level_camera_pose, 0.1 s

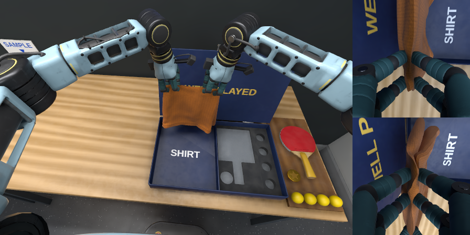R 117 428 426, -16 98 14, -9 12 -99, 2, tips 20 -6 130, 19 12 131, -19 9 132, -19 -8 132. L -14 430 437, 18 98 10, -9 12 -99, 0, tips 18 6 131, 19 -10 132, -19 -10 131, -19 9 130. Base. Head 6 54. Camera 1535, 0 82 58, 100 0 0
R529607356484598514491512401002t500500500i500500500m500500500r500500500 L497607359518598510491512401000t500500500i500500500m500500500r500500500 B500500500 E500500

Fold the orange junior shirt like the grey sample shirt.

R529615357484597518491517402000t499528481i500459469m500458465r500542464 L497615360519597514492516402000t500471480i500544465m500540469r500463471 E500499
